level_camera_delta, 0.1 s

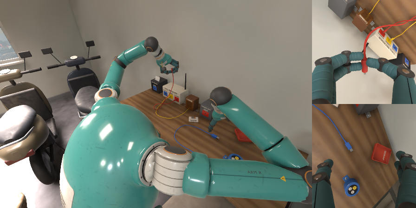R 289 473 525, 35 86 38, 88 -44 19, 126, tips 0 -75 146, 12 74 147, -12 74 147. L 79 322 842, 49 79 36, -87 41 27, 4, tips 0 12 128, 12 -9 130, -12 -10 130. Base. Camera 622, -5 55 84, 100 8 0

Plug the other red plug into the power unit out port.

R500501500500500500500 L531514459505513509496t500487491i500511493m500511493
